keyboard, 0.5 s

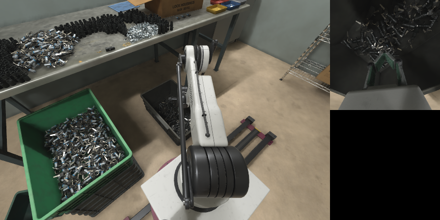R 135 992 731, 0 100 0, -9 0 100, 2. Camera 1188, 0 80 59, 100 0 0

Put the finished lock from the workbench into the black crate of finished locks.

> f2 z40
